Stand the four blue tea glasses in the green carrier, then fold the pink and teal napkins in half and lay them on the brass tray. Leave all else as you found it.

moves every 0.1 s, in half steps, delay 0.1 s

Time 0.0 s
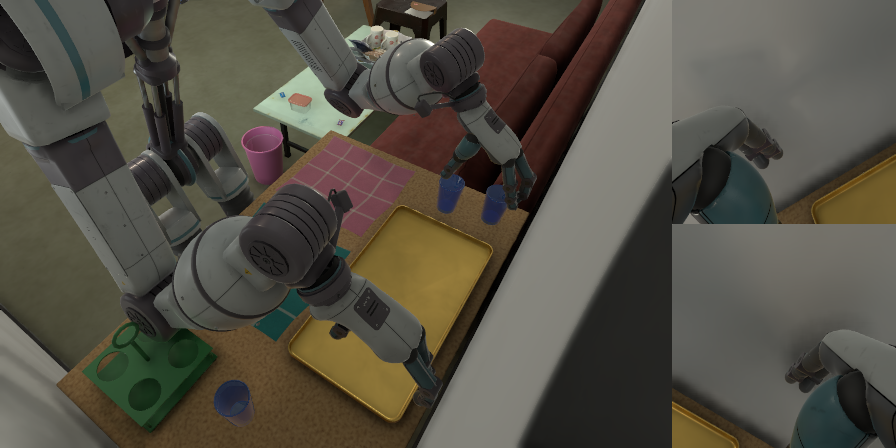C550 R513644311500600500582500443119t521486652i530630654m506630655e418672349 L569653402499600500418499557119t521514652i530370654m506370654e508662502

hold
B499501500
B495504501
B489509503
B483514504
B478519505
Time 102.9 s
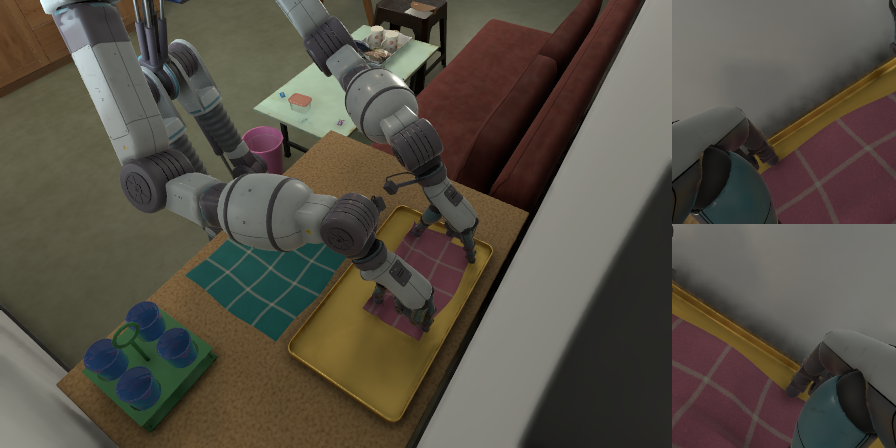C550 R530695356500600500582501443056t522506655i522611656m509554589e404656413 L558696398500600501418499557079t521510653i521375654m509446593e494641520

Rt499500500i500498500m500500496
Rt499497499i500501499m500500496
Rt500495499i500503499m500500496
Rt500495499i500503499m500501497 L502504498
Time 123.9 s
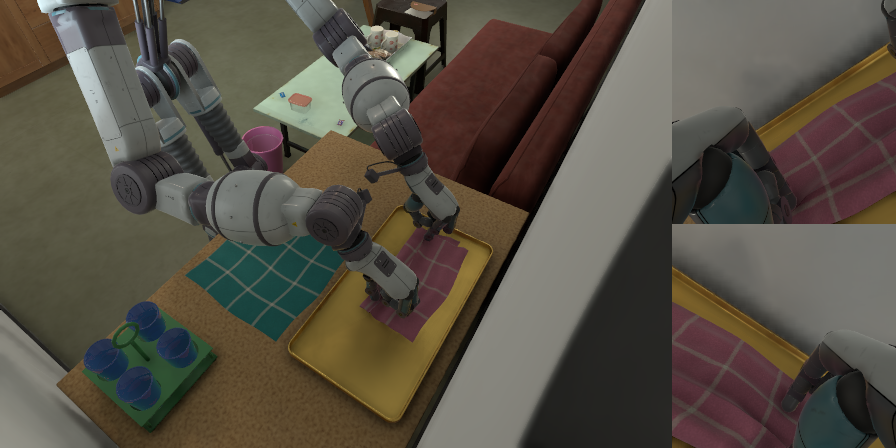C550 R523695360500600500582500443026t522526653i522590655m509554593e397659415 L549695406500600500418500557000t529445600i526440654m508446593e500642533

L489500508
L497502505
hold
hold
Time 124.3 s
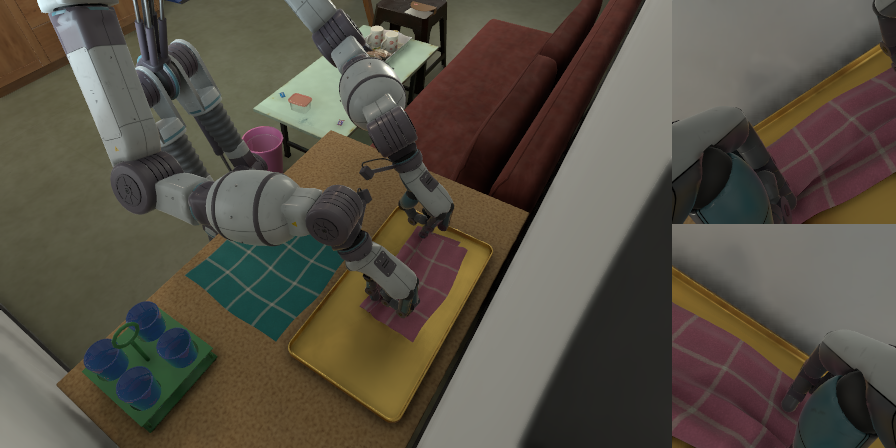C550 R523695360500600500582500443026t522526653i522590655m509554593e397659415 L547695407500600500418500557000t529445600i526440654m508446593e500644536

hold
L494500503
L487500506
L484498511
R500500500 L482494511e503504516
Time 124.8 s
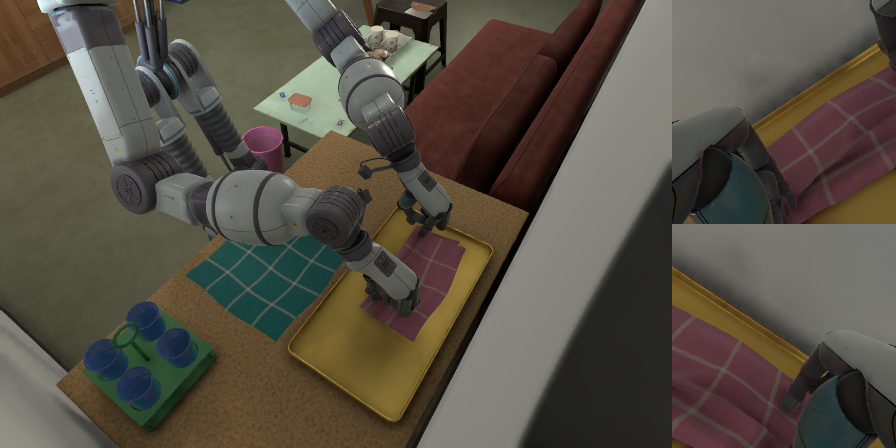C550 R523695360500600500582500443026t522526653i522590655m509554593e397659415 L545695408499600500418500557000t529445600i526440654m508446593e499645537

R500484500 L484484511
R496464501 L487474508
R482450501i500499500 L487464508
R465454506 L483462509
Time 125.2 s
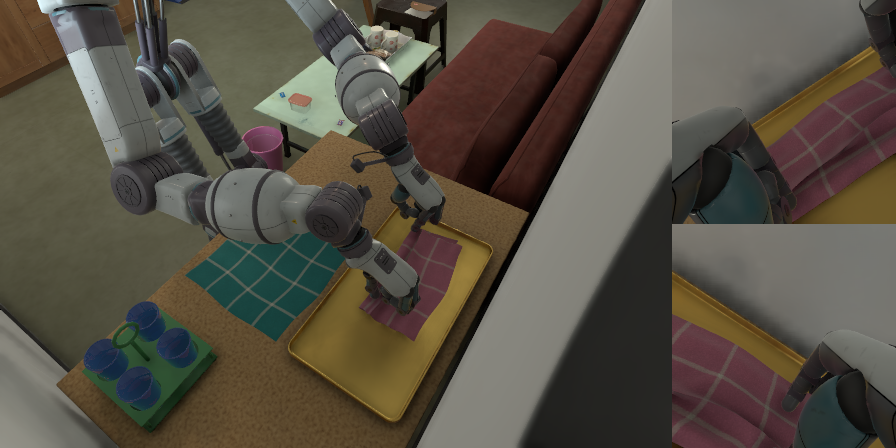C550 R523691361500600500582500443026t522526653i522591655m509554593e397659414 L542692410500600500418500557000t529446600i526440654m508446593e500645540

R453462508 L479462510
R449466509 L479462506
R459472507 L480466503
R468482505502500500500 L484472503
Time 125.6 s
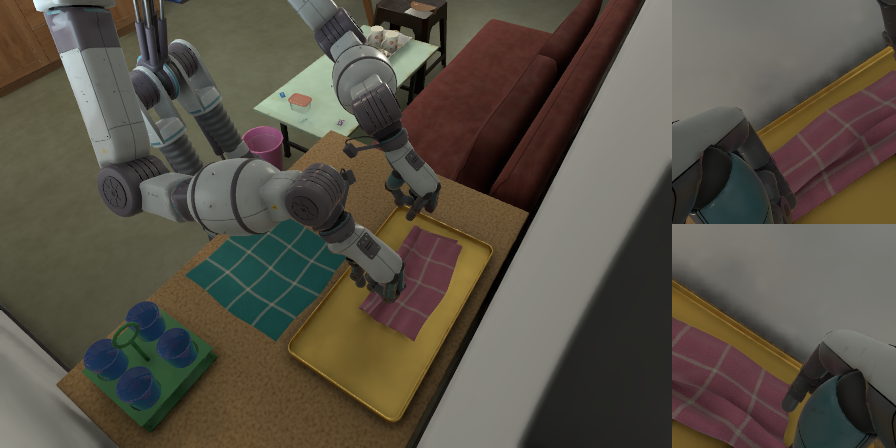C550 R514682362500600500582500443026t522526653i522590655m509554593e389660413 L538684412500600500418500557000t529446600i526440654m508446593e500645541

R484490501 L490486504502500500500
hold
L500502500
hold
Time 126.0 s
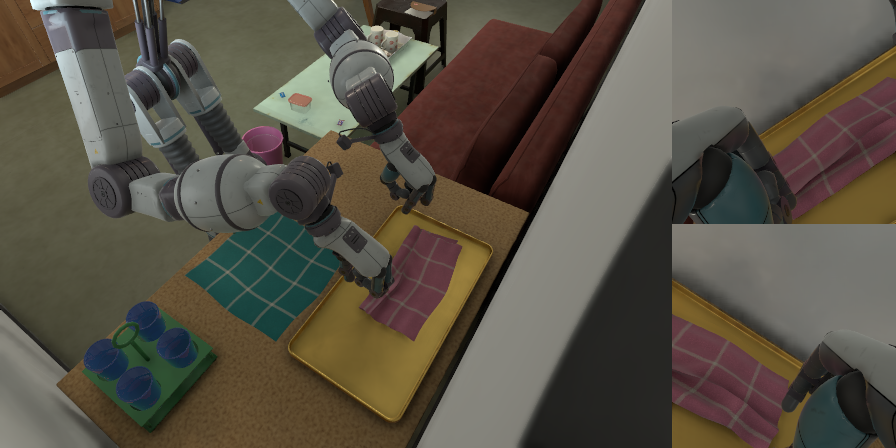C550 R510680363500600500582500443026t522526653i522590655m509554593e385660413 L536680413500600500418500557000t529446600i526440654m508446593e501645541

Li500501500
Lt500498507i498490503
Lt497510535i497474505
Lt494539552i496449503
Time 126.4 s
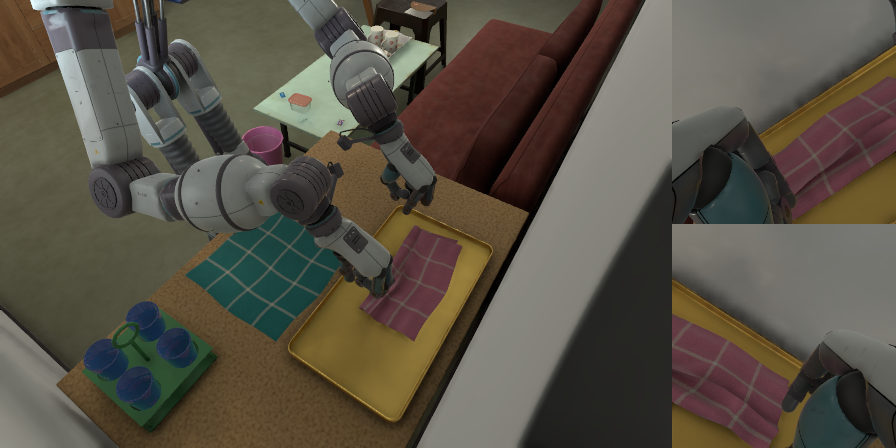C550 R510680363500600501582500443026t522526653i522590655m509554593e386660413 L536680413500600500418500557000t529445603i525436655m508446593e501645541

L500500500t493562544i497441497
Lt495556521
Li500475494
Lt499514497i500491497
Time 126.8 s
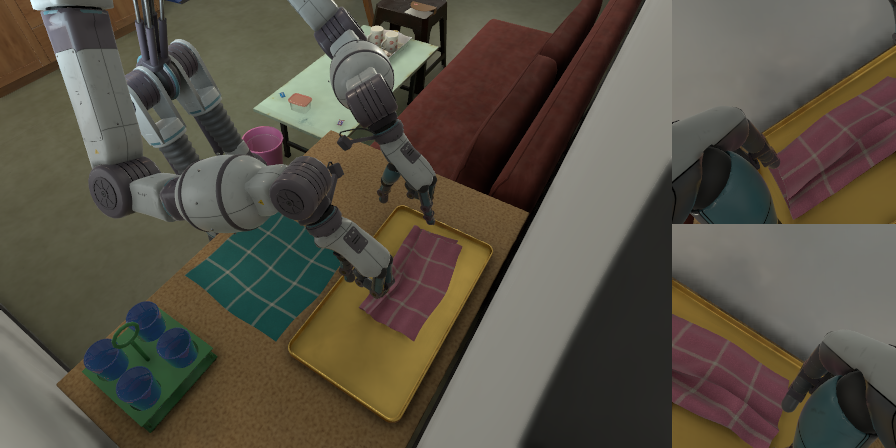C550 R510680363500600501582500443026t522526653i522590655m509554593e386660413 L536680413500600500418500557073t522504654i521376655m508446593e501645541

Lt499507498
Lt500505499
hold
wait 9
R478500500 L482500499t500492502i500504501e498500502
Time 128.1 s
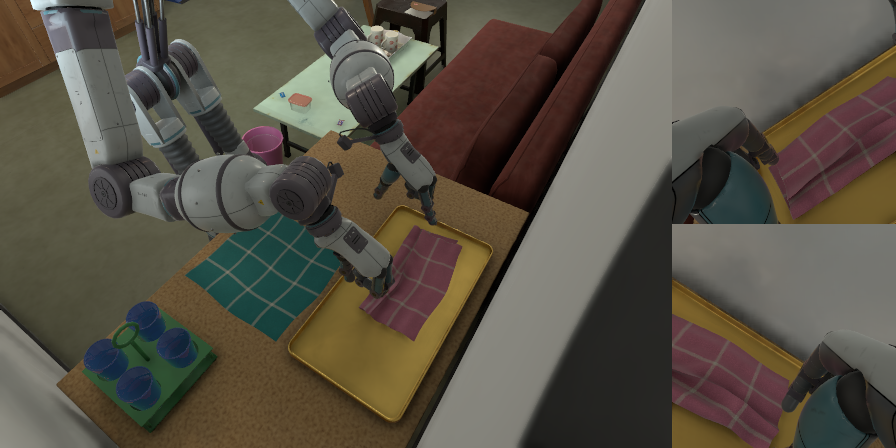C550 R510680363500600501582500443026t522526653i522590655m509554593e386660413 L536680413500600500418500557083t521514652i522375654m508446593e501645541

R451502498 L461502497t500488502i500507501e492506501
R420502497 L434502493t500486501i500510500
R402504494500502500500 L415502492500502500500t500488500i500507499
R391502494 L405502492t500491499
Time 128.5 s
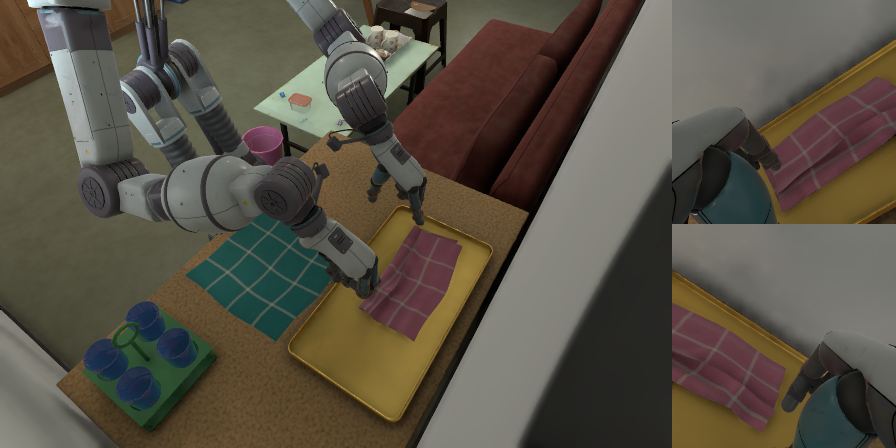C550 R501680363500600500582500443026t522526653i522590655m509554593e377661413 L529680412500600500418500557068t522503654i522384657m508446593e499646541

R390504494 L405504492500502500500t500491500i500504499e470520491
R388504495500502502500 L403506492t500490500i500506500e469520487
R388504495 L403504490500502500500t500489500i500509500e467520483
R390504494 L403504490t500489500i500511500e462520482
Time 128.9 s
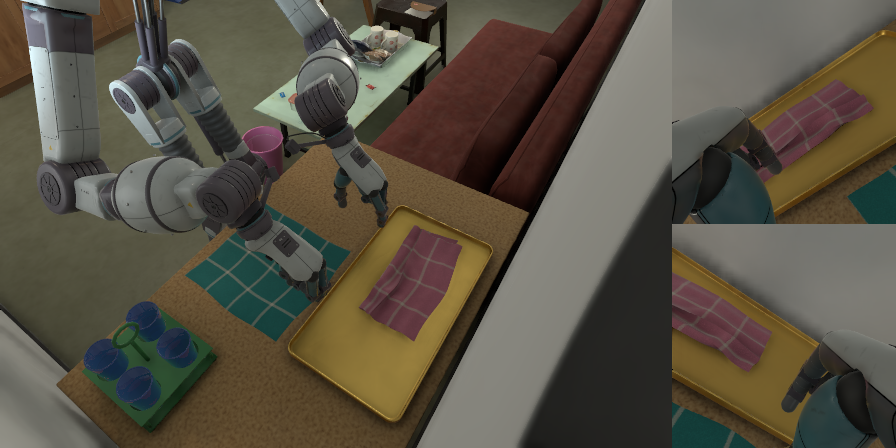C550 R477681362500600500581500442026t522526653i522590655m509554593e354660416 L508681411500600499419500558053t522491653i522391655m508446593e492651540

R393504494500502500500 L409502491502502500500t500490500i500510500e464518482
R404504496 L420502493t500491500i500510500e469514483
R418506498 L436506495t500502500i500501500
R440502496 L455502496t500495499i500507499m500500499
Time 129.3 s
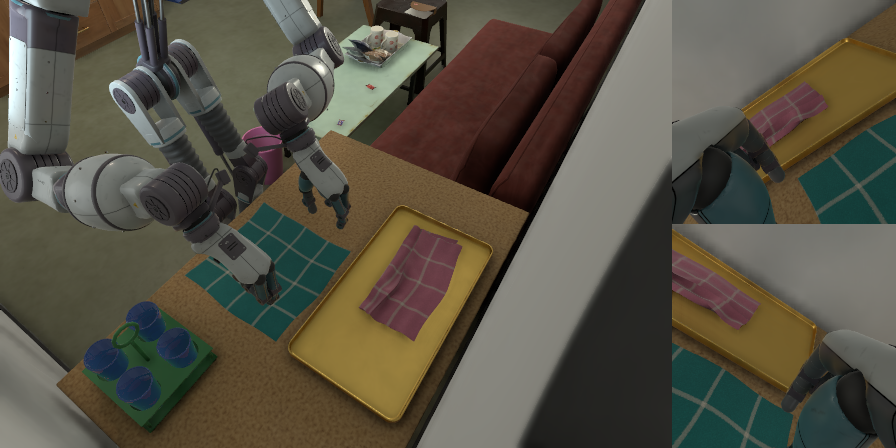C550 R455682361501600499580499441026t522526653i522590655m509554593e333657421 L489682409500600500419500559034t522479653i522403655m508446593e484656536

R461502497502502502500 L467502496500502502500t500501500i500502500m500499500
R479502497 L482502499t500496500i500505500
R494500499500500502500 Lt500499500i500501500m500500501
Lt500488498i501513498m500500498
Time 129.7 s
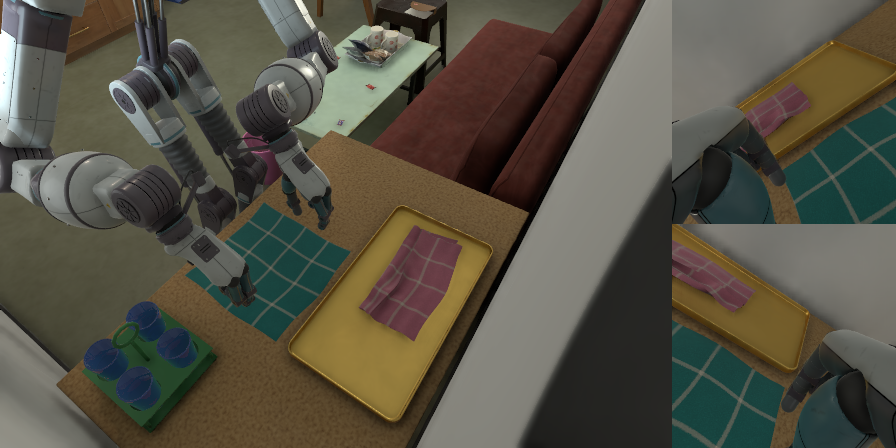C550 R445682360501600500580500440026t522526653i522590655m509554593e325654424 L481682408500600500420500560031t522478653i522407655m508446592e481657535

Lt499500500i500502500m501500500
R500504502 L500504498t500499500i500502500
R505518503502500502500 L499518494502500502500i499495501m500500502
R509532507503500504500 L496534490503498504500
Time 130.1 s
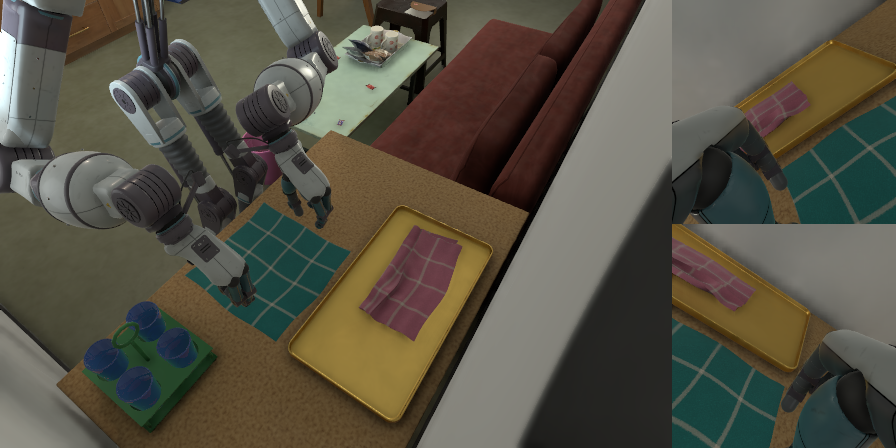C550 R445682361500600500580500440026t522526653i522590655m509554593e325654424 L481682408500600500420500560024t521473653i522412654m509446592e481657535

R512542508503500506500 L494544487503498506500
R512544508505498505500 L494546487503498506500e490502490
R507540505 L496542490503500504500
R505532503500500502500 L499534496
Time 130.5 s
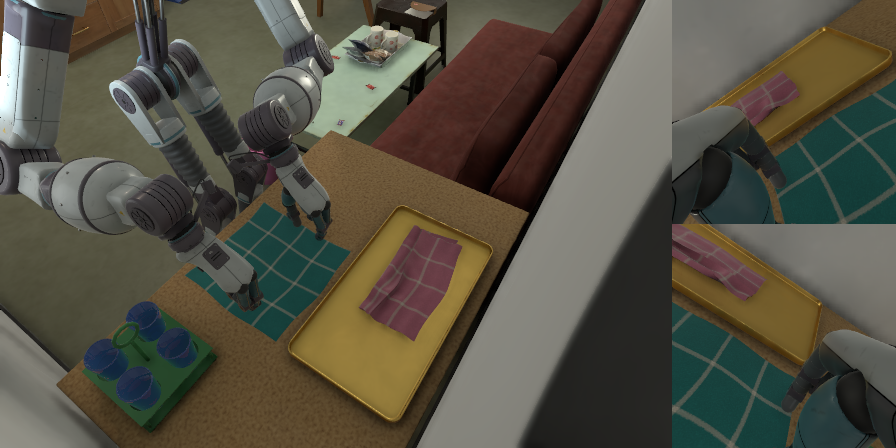C550 R447690362496600503580505441026t522526653i522590655m509554593e327656424 L480690406496600503419495559025t521474653i522410655m508446593e478658533

R500524502 L498526500
R500516502 L498518500
hold
hold
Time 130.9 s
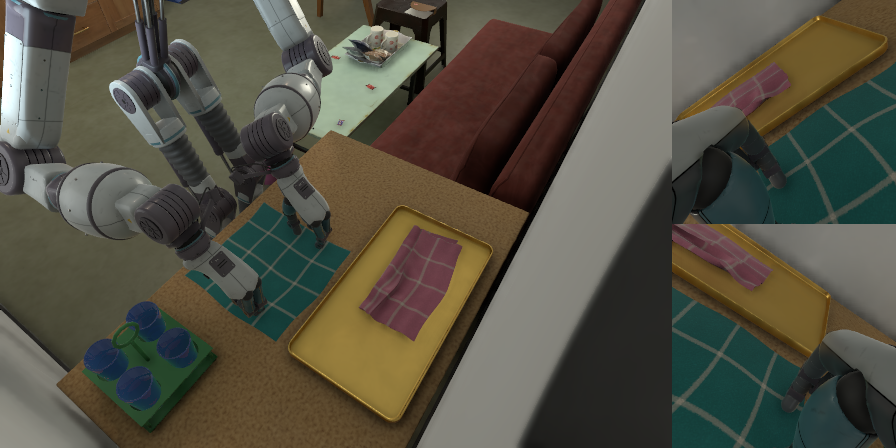C550 R448695363495600503580505441026t522526653i522590655m509554593e328657425 L480696405496600503420495559025t521474653i522410655m508446593e477659533

hold
R500504500 L500504500
Ri500501500
R500506500
L502506500
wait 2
Li500499500
